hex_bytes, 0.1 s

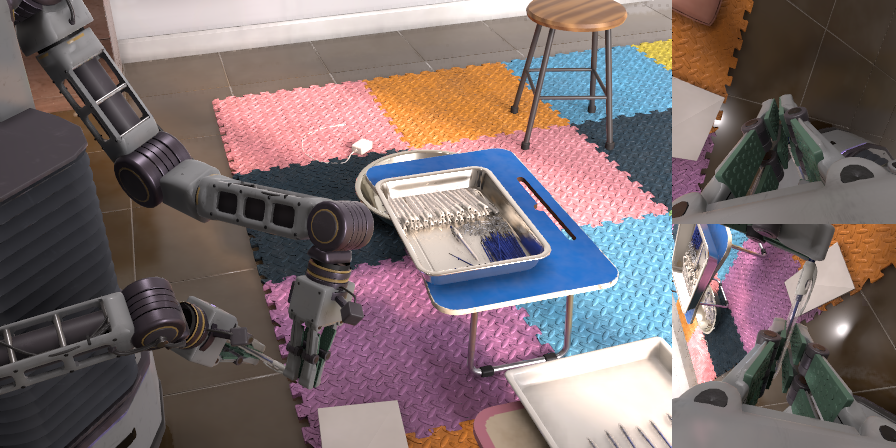R -170 837 914, 40 75 52, -47 66 -59, 8. L -76 838 859, -27 90 -35, -55 -44 -71, 4. Camera 1252, -2 56 83, 100 3 0

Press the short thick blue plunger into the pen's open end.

800800800800800800FF97E28067FD800800800FFF
